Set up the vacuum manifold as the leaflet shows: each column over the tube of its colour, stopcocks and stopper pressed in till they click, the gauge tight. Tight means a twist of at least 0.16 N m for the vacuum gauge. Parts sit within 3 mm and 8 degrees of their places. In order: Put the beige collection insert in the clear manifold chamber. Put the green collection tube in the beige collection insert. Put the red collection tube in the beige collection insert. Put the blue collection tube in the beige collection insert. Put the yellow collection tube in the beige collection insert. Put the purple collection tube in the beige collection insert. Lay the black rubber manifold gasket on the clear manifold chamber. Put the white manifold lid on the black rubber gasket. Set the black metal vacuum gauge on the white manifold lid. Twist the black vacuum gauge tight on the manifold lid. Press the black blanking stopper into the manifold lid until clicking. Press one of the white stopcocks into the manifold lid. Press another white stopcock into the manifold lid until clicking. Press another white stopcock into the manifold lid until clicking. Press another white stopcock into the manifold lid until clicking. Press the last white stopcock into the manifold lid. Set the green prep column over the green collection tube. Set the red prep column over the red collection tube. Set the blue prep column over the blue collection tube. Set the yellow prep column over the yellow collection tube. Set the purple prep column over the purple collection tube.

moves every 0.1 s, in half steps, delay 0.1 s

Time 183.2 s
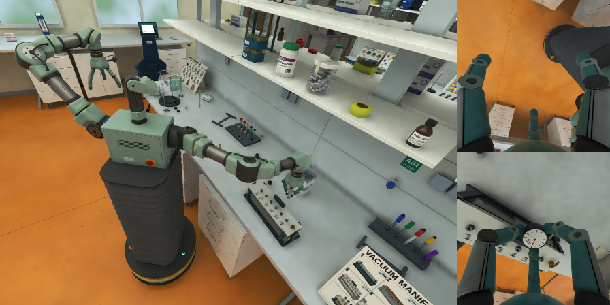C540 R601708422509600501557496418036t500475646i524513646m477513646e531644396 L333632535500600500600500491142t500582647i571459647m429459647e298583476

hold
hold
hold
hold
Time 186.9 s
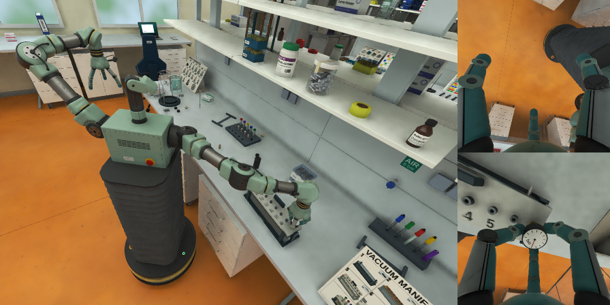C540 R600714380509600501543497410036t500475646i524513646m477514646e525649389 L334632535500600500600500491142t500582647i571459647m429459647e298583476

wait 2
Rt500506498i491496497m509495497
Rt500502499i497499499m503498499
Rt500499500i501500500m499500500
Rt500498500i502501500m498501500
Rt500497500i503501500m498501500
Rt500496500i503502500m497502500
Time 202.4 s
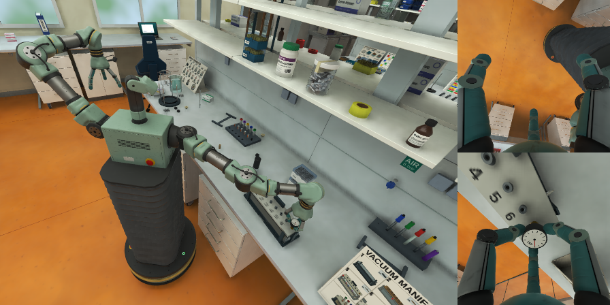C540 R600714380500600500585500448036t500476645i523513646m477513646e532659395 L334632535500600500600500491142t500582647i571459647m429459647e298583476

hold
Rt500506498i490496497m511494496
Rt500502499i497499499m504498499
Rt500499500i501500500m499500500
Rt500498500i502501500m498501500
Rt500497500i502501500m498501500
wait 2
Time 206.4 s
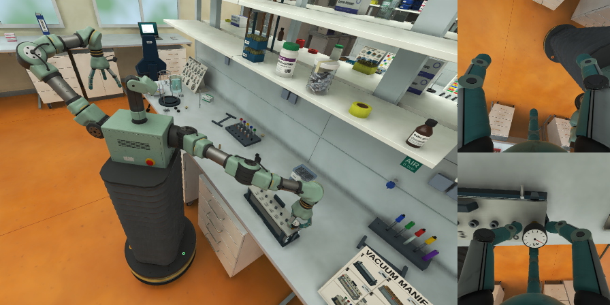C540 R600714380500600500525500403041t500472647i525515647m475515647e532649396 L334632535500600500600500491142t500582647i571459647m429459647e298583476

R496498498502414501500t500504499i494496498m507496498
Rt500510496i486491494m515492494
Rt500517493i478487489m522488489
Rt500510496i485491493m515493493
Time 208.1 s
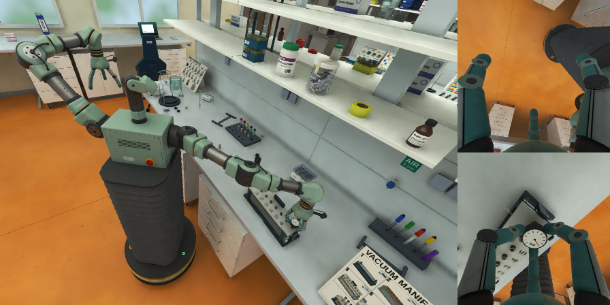C540 R600714380500600500413500451035t500475645i523513646m477513646e532651396 L334632535500600500600500491142t500582647i571459647m429459647e298583476

R498496499498630499500t500512495i481490491m518490491
R498496499498630499500
R498496499500628500500e499510502
R496496498500628500500
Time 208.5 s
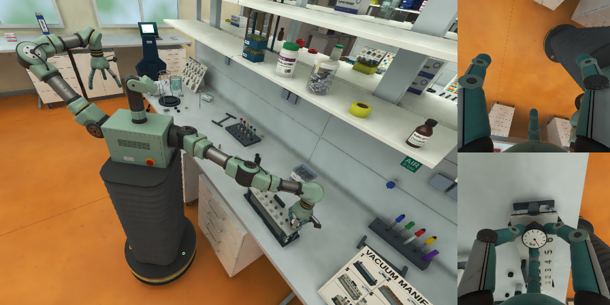C540 R601714380500600500404500527036t500475645i523513646m477513646e532652396 L334632535500600500600500491142t500582647i571459647m429459647e298583476

R496496498500628500500
R496496498500630500500
R496496498500630500500
R496496500500630500500e501512498
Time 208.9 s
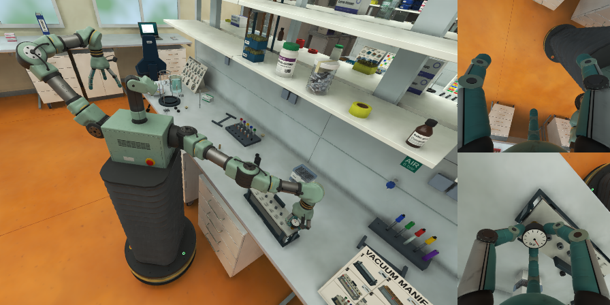C540 R600714379500600500451500587035t500475645i523513646m477513646e532653396 L334632535500600500600500491142t500582647i571459647m429459647e298583476

R496496500500628500500
R496496500500630500500
R496496500500630500500
R496496500500630500500i480491491
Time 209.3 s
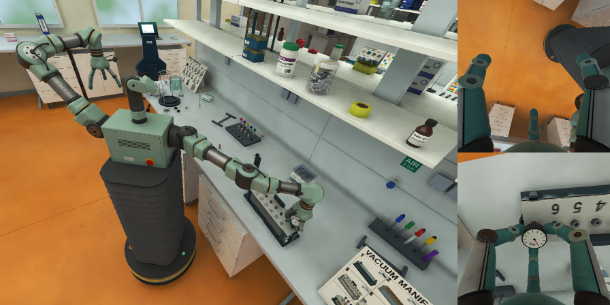C540 R600714379500600500527500596036t500475645i523513646m477512646e532655395 L334632535500600500600500491142t500582647i571459647m429459647e298583476

R495496502500628500500
R495496502500628500500e500514500
R496496503500628500500
R496496503500630500500
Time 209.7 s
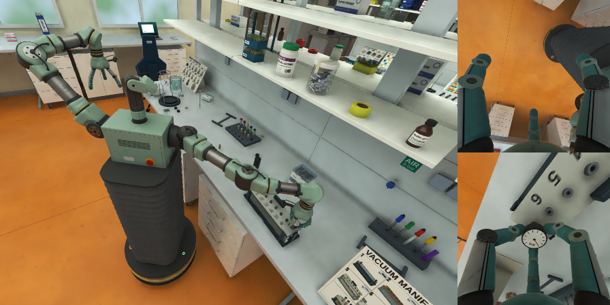C540 R600714379500600500587500550036t500475645i523514646m477512646e531657395 L334632535500600500600500491142t500582647i571459647m429459647e298583476

R496496503500630500500
R496496503500630500500
R496496503500622500500m519491491
R497496501500586500500
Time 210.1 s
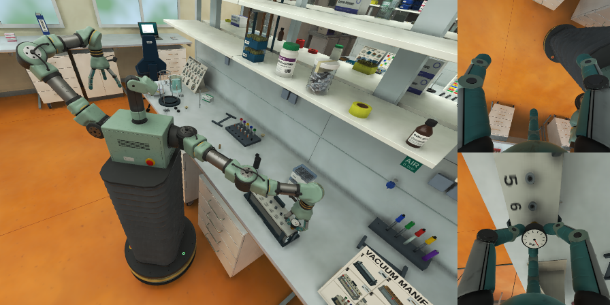C540 R600714380500600500596500473036t500475645i523514646m477512646e531659395 L334632535500600500600500491142t500582647i571459647m429459647e298583476

hold
hold
Rt500507497i487494494m513495495
hold
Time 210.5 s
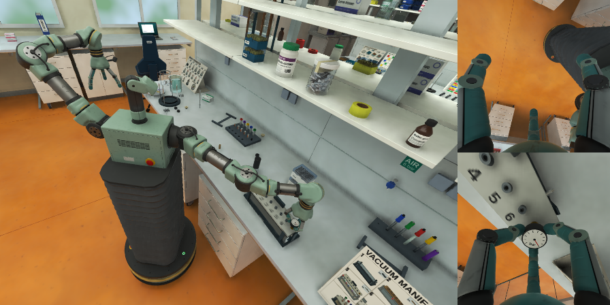C540 R600714380500600500585500448037t500475645i523514646m476513646e532659395 L334632535500600500600500491142t500582647i571459647m429459647e298583476

R497496501t500505498i490495496m510496496
Rt500502499i496498499m504498499
Rt500499500i501500500m499500500
Rt500498500i502501500m499501500
Rt500497500i502501500m498501500
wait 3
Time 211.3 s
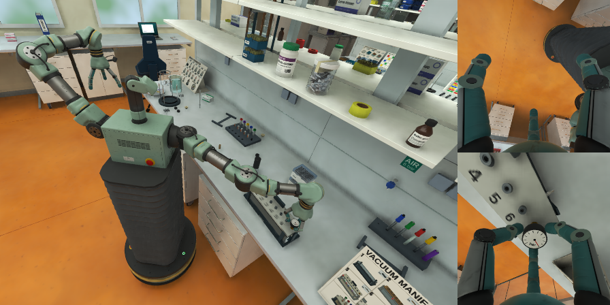C540 R600714380500600500585501448043t500471645i526516646m474514646e532659395 L334632535500600500600500491142t500582647i571459647m429459647e298583476

R498496499500494500500
R498496499500458500500
R498496499500416500500e499500502
R496498498500384500500 Le500500500
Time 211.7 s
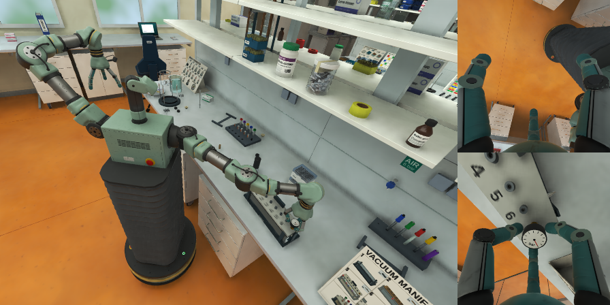C540 R600714380499600500595501467043t500471645i526516646m474514646e532658396 L334632535500600500600500491142t500582647i571459647m429459647e298583476

R496498498501372498500
R497496496500370500500t500499500i501500500m500501500
R499498497500370500500
R499498497500372500500t500498501m499501500
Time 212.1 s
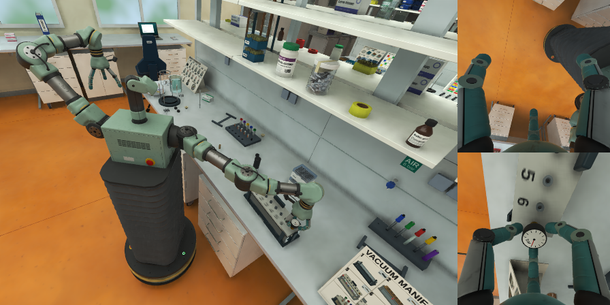C540 R600714380500600500590500544044t500471646i526516646m474515646e532657395 L334632535500600500600500491142t500582647i571459647m429459647e298583476

R498496499500372500500t500498501i501500500
R498496499500372500500
R498496499500370500500e503496504 Le499500502
R499496497502370501500t500499500
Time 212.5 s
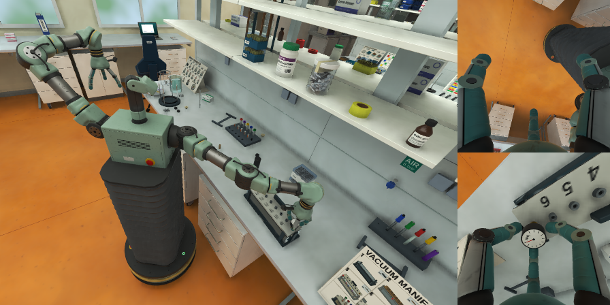C540 R600714379500600499533501594046t500469646i527516646m473516646e532654395 L334632535500600500600500491142t500582647i571459647m429459647e298583476

R500498500502370501500
R500498500500370500500
R499498502501370498500
R500496500501372498500
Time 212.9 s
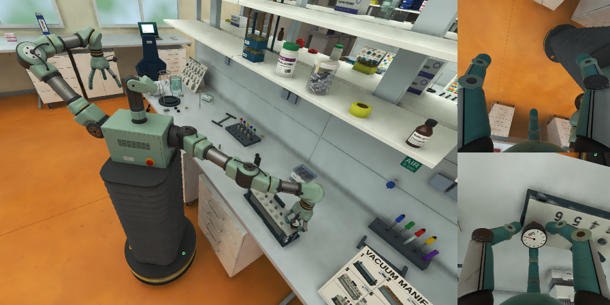C540 R600714380500600500456500590047t500468646i527516646m473516646e532653396 L334632535500600500600500491142t500582647i571459647m429459647e298583476

R498496499500372500500
R499496502500372500500
R499496502500370500500e499498502
R499498502500370500500
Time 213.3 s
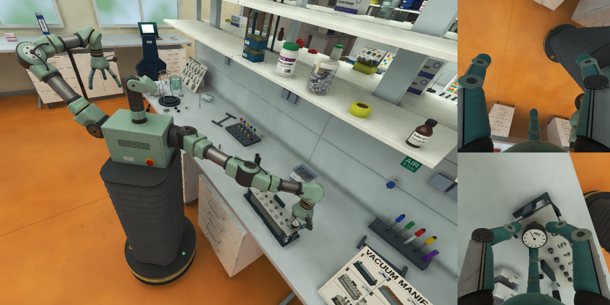C540 R601714380500600500406500533047t500468646i527516646m473516646e532652396 L334632535500600500600500491142t500582647i571459647m429459647e298583476

R497498501500370500500
R496498500500370500500
R496496500500370500500
R496496500500372500500
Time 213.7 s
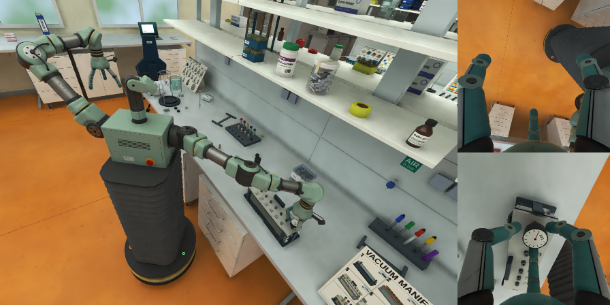C540 R600714380500600500410500456047t500468646i527516646m473516646e532651396 L334632535500600500600500491142t500582647i571459647m429459647e298583476

R496496500500372500500
R497496501502372501500e499504502
R496496500502370501500
R496498498502370501500
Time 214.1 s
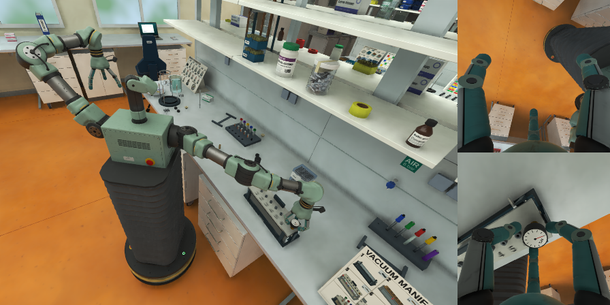C540 R600714380500600500468500405047t500468646i527516646m473516646e532650396 L334632535500600500600500491142t500582647i571459647m429459647e298583476

R496498498500370500500t500504500i497498500m503499500
R496498498500372500500t500505500i496498500m504498500
R496496500500378500500
R496496498500414500500
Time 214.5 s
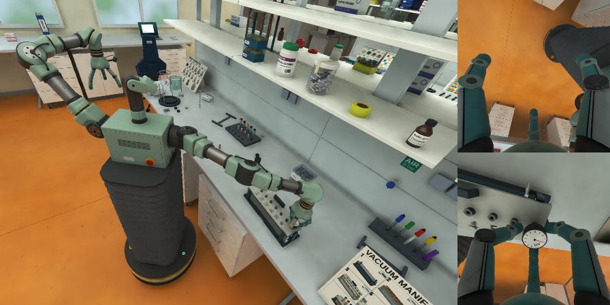C540 R600714380500600500544500410041t500472646i525515647m475514646e532649396 L334632535500600500600500491142t500582647i571459647m429459647e298583476

Rt500506497i491494496m509495496
Rt500513495i482489492m517490492
Rt500517492i477486487m523488488
R497496501t500516493i478487488
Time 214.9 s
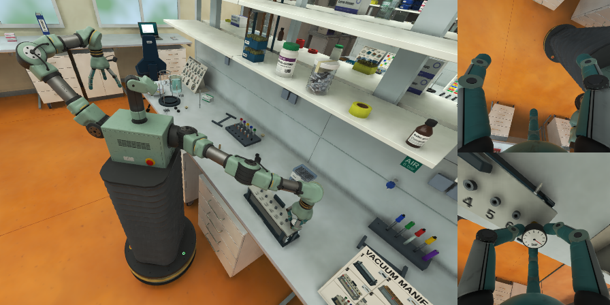C540 R600714380500600500560500420035t500475645i523513646m477512645e532649396 L334632535500600500600500491142t500582647i571459647m429459647e298583476

R497496501500506500500
R497496501500544500500
R497496501500586500500
R499496502501616498500
R499496502501626498500e501508498
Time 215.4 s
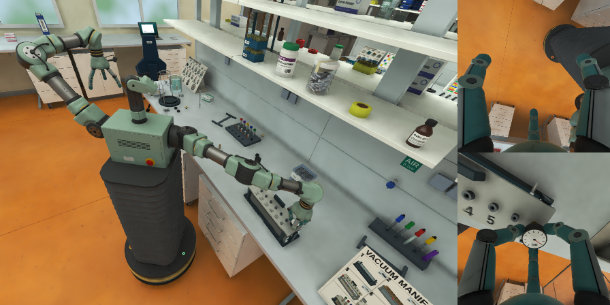C540 R600714380500600500532500405035t500476645i523513646m477512645e532649396 L334632535500600500600500491142t500582647i571459647m429459647e298583476

R499496502501628498500
R500496500500630500500
R500496500500630500500
R500496500500628500500e503512504
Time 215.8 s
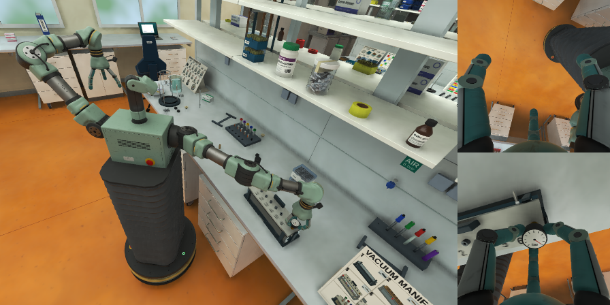C540 R600714380500600500456500410035t500476645i523513646m477513645e532650396 L334632535500600500600500491142t500582647i571459647m429459647e298583476

R498496499500628500500
R498496499500630500500
R498496499500630500500
R498496499498630499500
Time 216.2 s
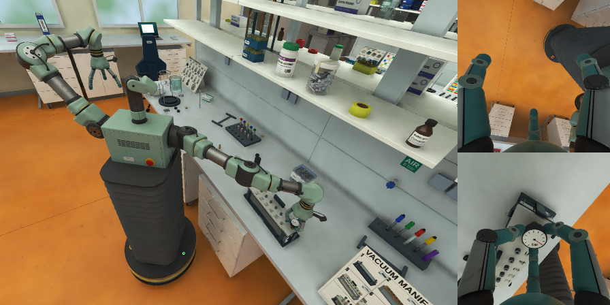C540 R600714380500600500406500467035t500476645i523513646m477513645e532652396 L334632535500600500600500491142t500582647i571459647m429459647e298583476

R498496499498628499500
R498496499500628500500i477489488
R496496498500628500500e504510502
R496496498500630500500
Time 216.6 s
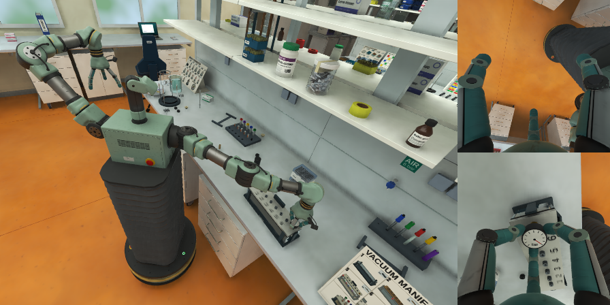C540 R600714380500600500410500543035t500476645i523513646m477513645e532652396 L334632535500600500600500491142t500582647i571459647m429459647e298583476

R496496498500630500500
R496496498500630500500
R496496500500630500500
R496496500498630499500
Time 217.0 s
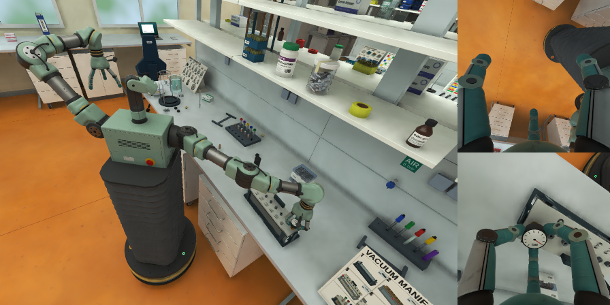C540 R600715379500600500467500594035t500476645i523513646m477512645e532654396 L334632535500600500600500491142t500582647i571459647m429459647e298583476

R496496500500628500500e497512496
R496496500500628500500
R496496500500630500500
R496496500500630500500
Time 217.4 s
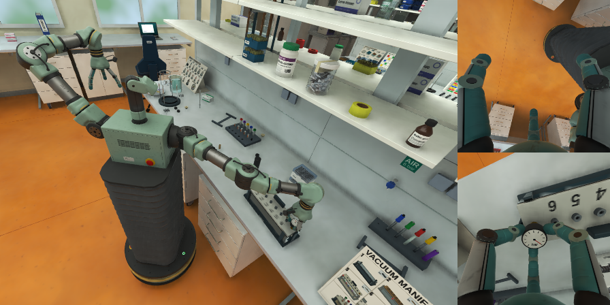C540 R600715379500600500543500590035t500476645i523513646m477512645e532656395 L334632535500600500600500491142t500582647i571459647m429459647e298583476

R496496503500630500500
R496496503500628500500e502514501 Le500498500
R496496503500628500500
R496496503500628500500
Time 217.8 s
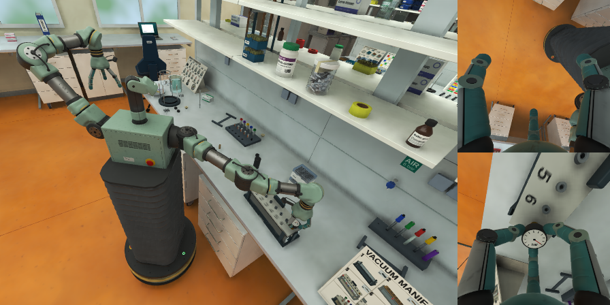C540 R600715380500600500594500533035t500476645i523513646m477512645e531657395 L334632535500600500600500491142t500582647i571459647m429459647e298583476

R496496503500630500500
R496496503500622500500
R497496501500586500500
R497496501500544500500
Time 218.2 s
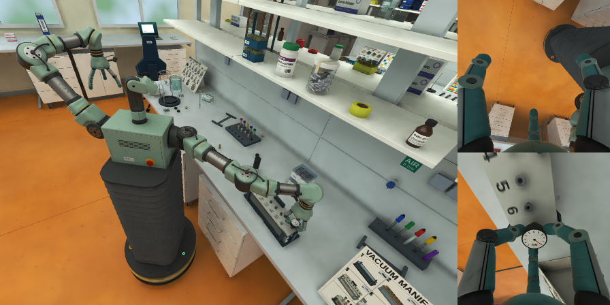C540 R600715380500600500591500459035t500476645i523514646m477512645e531659395 L334632535500600500600500491142t500582647i571459647m429459647e298583476

hold
hold
hold
Rt500511496i482491492m517492493
